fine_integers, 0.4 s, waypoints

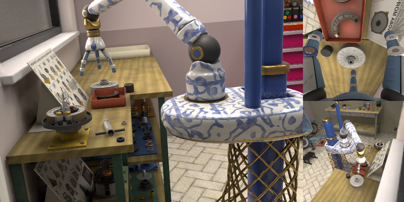R 469 -372 937, -1 0 -100, 87 -49 -1, 142, tips 0 -82 147, 72 41 147, -71 41 147. Camera 325 1209 1225, -5 -96 -28, -99 8 -7
46917,-37201,93680,-26996,-15873,137,14210,0,-8178,14655,7155,4129,14702,-7114,4115,14686

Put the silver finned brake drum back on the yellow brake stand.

45827,-47646,88325,-27829,-14532,99,14210,0,-8201,14681,7151,4117,14709,-7111,4102,14693
